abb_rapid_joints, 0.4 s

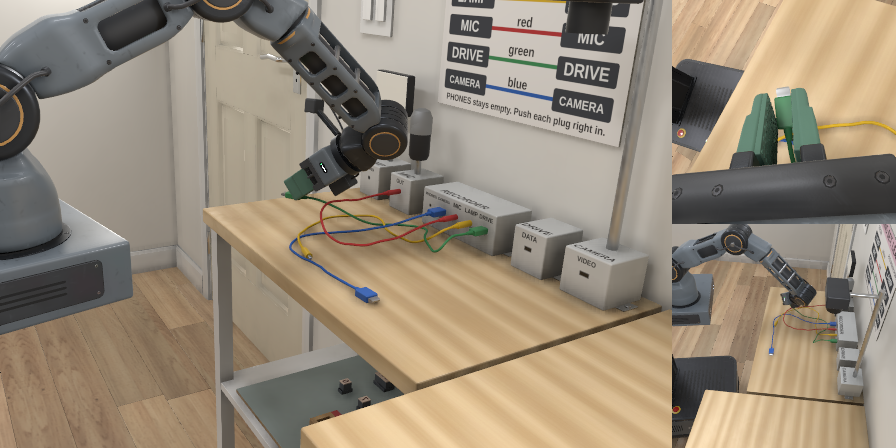R joints 17 55 79 -141 -87 -146, 526 -19 887, -30 74 -60, 93 37 0, 16. Torso joints 494. Base. Camera -178 -873 1207, 64 69 -33, 74 -67 3
MoveAbsJ [16.9,55.2,78.6,-141.3,-86.8,-145.8], vmax, fine, tool0;
g_MoveTo 15.8;
Set_torso [493.7];
Set_base [0.0,0.0,0.0];

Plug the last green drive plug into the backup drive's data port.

MoveAbsJ [23.3,52.4,82.4,-134.2,-80.5,-140.5], vmax, fine, tool0;
g_MoveTo 0.0;
